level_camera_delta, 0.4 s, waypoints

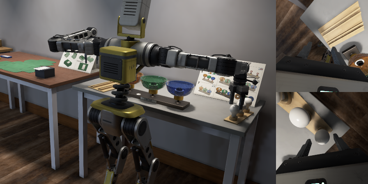R 565 500 1415, 0 100 0, 26 0 -96, 74. L -309 402 1907, 0 100 0, 100 0 6, 66. Base. Camera 599, 1 30 95, 100 -5 0

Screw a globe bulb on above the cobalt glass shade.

R500525500500500500500 L500500500500501500500 B500500500
